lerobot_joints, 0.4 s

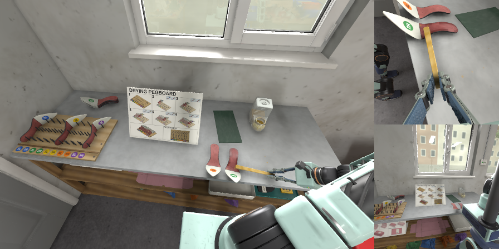R joints 63 55 4 108 43 46 -6, 349 -242 35, 32 52 -79, 95 -13 30, 13. Torso joints 409. Base. Head 6 49. Camera -3 143 762, 66 7 -75, 10 -99 0
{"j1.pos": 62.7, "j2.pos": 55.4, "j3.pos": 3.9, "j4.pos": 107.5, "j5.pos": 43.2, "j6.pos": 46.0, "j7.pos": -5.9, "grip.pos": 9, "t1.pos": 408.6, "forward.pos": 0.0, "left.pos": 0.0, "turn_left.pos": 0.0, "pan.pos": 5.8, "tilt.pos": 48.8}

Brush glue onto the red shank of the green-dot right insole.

{"j1.pos": 55.6, "j2.pos": 53.8, "j3.pos": 1.0, "j4.pos": 105.8, "j5.pos": 41.0, "j6.pos": 48.5, "j7.pos": 4.4, "grip.pos": 7, "t1.pos": 408.6, "forward.pos": 0.0, "left.pos": -0.1, "turn_left.pos": 0.0, "pan.pos": 5.6, "tilt.pos": 48.7}
